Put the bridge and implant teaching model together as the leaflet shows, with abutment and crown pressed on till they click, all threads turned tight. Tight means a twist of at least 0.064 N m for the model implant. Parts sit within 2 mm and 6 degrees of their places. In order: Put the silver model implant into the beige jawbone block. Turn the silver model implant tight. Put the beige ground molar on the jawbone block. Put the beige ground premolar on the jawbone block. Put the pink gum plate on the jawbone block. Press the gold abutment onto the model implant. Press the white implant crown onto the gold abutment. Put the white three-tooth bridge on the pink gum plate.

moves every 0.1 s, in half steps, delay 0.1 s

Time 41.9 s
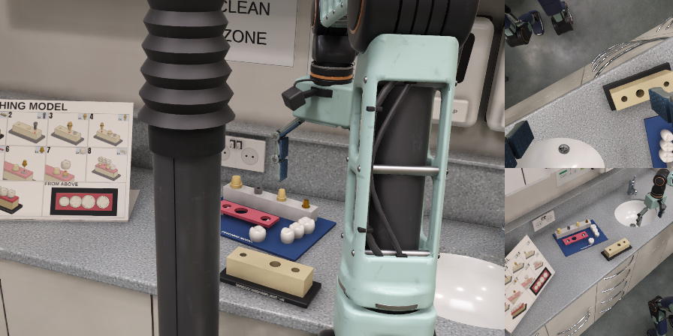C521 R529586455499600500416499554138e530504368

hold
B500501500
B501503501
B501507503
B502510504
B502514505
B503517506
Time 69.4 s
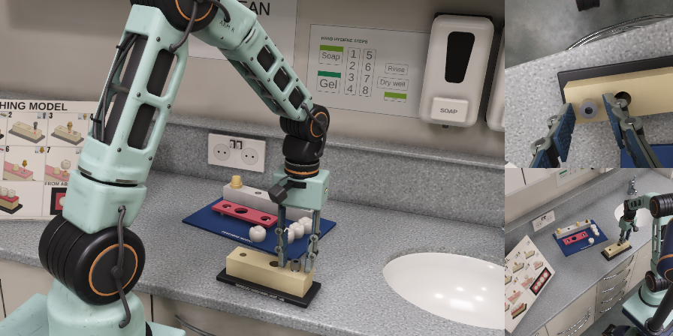C521 R525635484500600500403500526040e474510437

R498500499498396499500
R500500500500396500500
R500500500500398500500
R500500500499398502500
R500500500499398502500
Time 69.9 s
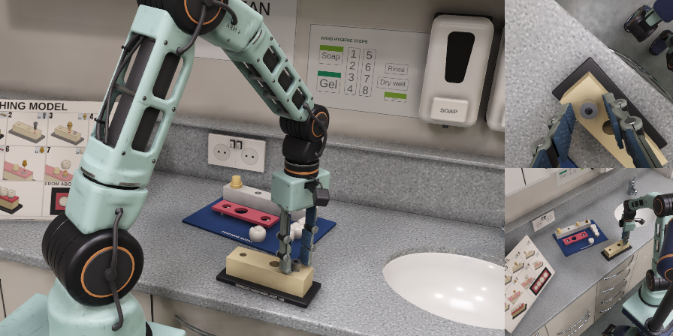C521 R525635484500600500432500427040e477510434

R500500500500396500500
R500500500500408500500
R500500500498430499500
R500502500500458500500
R500502500500482500500
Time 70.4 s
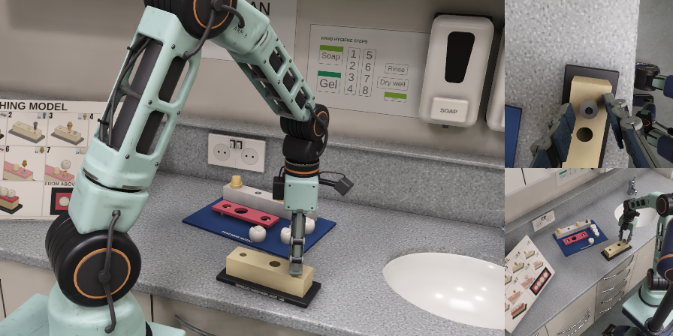C521 R525635484500600500499500400040e480510432

R501500498
hold
hold
R500500500500500500460
hold
hold
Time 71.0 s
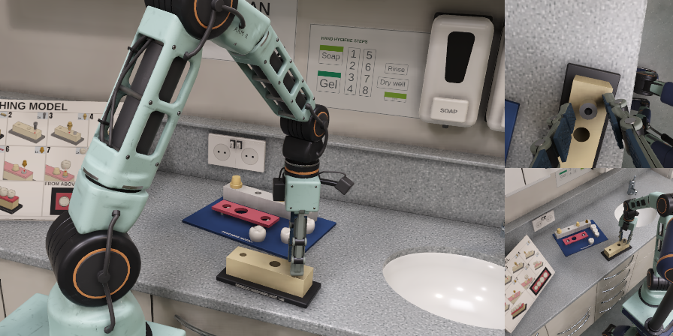C521 R525635484500600500501500400033e480510431

hold
hold
hold
R500500500500512500500
R500500500500534500500
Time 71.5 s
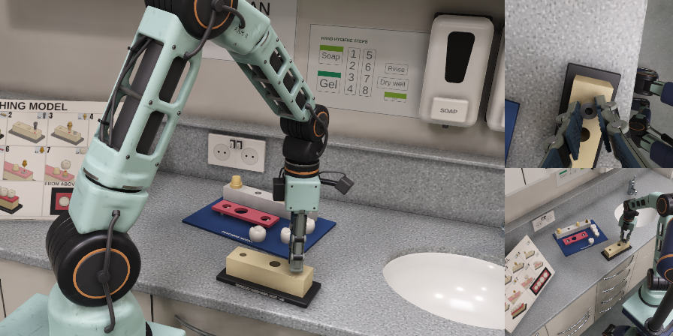C521 R525635484500600500498500400020e480510432

R498500499500560500500
R498500499502584501500
R498500499503598499500
R498500499501602498500
R498500499500602500500
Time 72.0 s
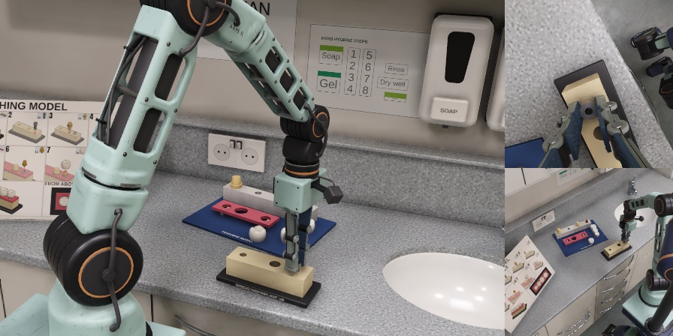C521 R525635484500600500428500430020e477510434

R498500499502604501500
R496500498502602501500
R496500498500602500500
R496500498500602500500
R496500498500604500500
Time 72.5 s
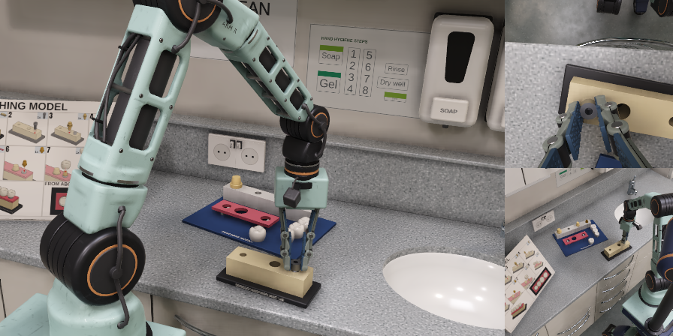C521 R525635484500600500402500521020e474510437

R496500500500604500500
R497500501500602500500
R497500501503604499500
R497500501503604499500
R497500501500602500500
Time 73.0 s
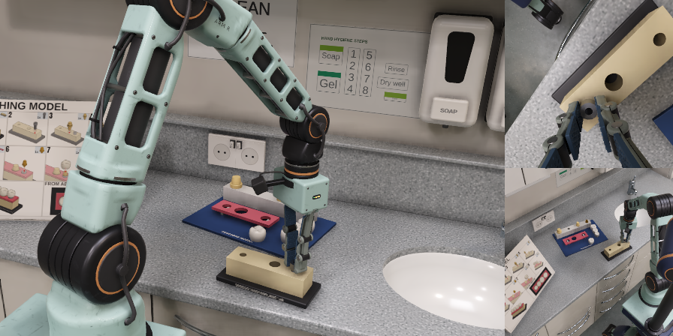C521 R525635484500600500455500589020e472510440

R496500503500602500500
R496500503502604501500
R496500503502602501500
R498500504502604501500
R498500504503604499500
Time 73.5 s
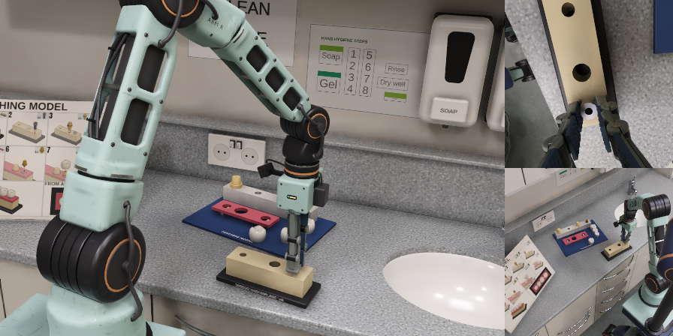C521 R525636484500600500558500582020e468511445

R499500502501602498500e490502506
R499500502501602498500
R499500502503592499500
R499500502503570499500
R499498502501544498500
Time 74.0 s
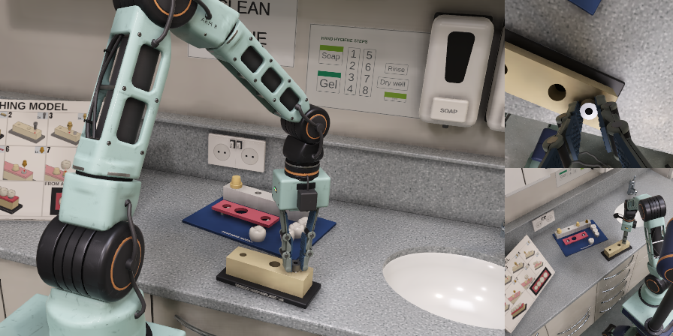C521 R525636484500600500600500509020e466512447

R499498502500520500500
hold
hold
R499498502500498500520
hold
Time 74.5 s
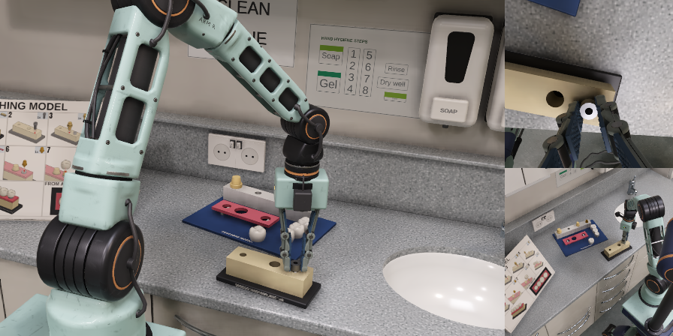C521 R525636484500600500600500500020e465512448

hold
hold
hold
hold
R500500500500496500500
R500500500500478500500
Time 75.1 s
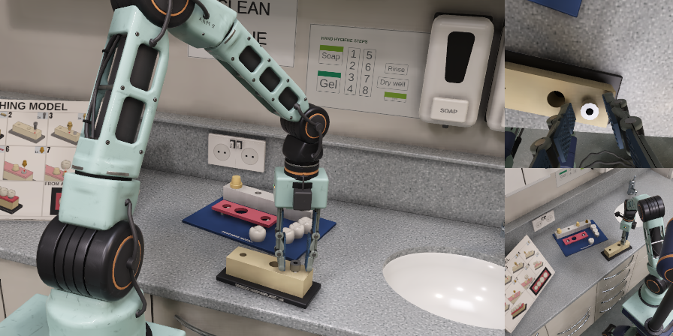C521 R525635484500600500600500501040e465512448

R500500500500456500500
R500502500500428500500
R500502500500408500500
R502500501500398500500
R502498501500396500500
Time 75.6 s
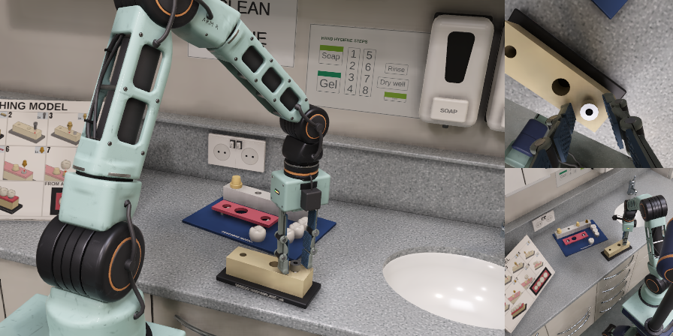C521 R525636484500600500581500558040e468511445

R500500500500398500500
R500500500498396499500
R499500502497396501500
R499500502499396502500
R500500500499398502500
